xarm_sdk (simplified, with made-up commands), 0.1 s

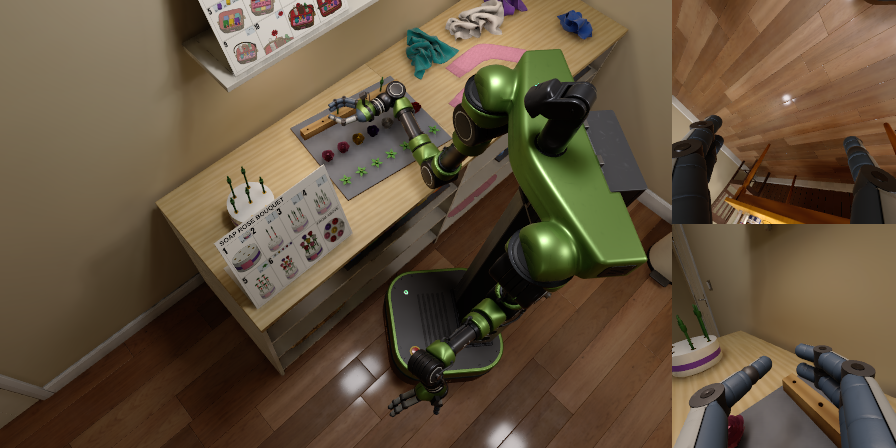R 450 -585 987, 99 -12 -10, -12 -99 0, 25, tips 0 -22 145, 12 21 147, -12 20 146. L 281 427 804, 33 34 -88, -94 6 -33, 126, tips 0 75 145, 12 -74 147, -12 -74 147. Base. Camera 546 596 2367, -4 -46 -88, -100 8 1
right.set_servo_cartesian([450.3, -584.9, 986.8, 178.6, -84.1, -5.3])
right.set_gripper_position(170)
right.move_thumb(0.0, -21.8, 145.5)
right.move_index(11.5, 20.6, 146.5)
right.move_middle(-11.5, 20.5, 146.3)
left.set_servo_cartesian([281.4, 426.7, 804.4, -159.2, 20.1, -86.3])
left.set_gripper_position(850)
left.move_thumb(0.0, 75.2, 145.4)
left.move_index(11.5, -74.1, 146.5)
left.move_middle(-11.5, -74.1, 146.5)
base.move(0.0, 0.0, 0.0)

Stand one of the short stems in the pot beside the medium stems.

right.set_servo_cartesian([413.2, -637.0, 980.8, 178.9, -84.1, -9.7])
right.set_gripper_position(172)
right.move_thumb(0.0, -22.3, 145.5)
right.move_index(11.5, 20.5, 146.6)
right.move_middle(-11.5, 19.8, 146.3)
left.set_servo_cartesian([281.3, 426.6, 804.5, -159.2, 20.1, -86.3])
base.move(-0.1, -0.3, 0.0)
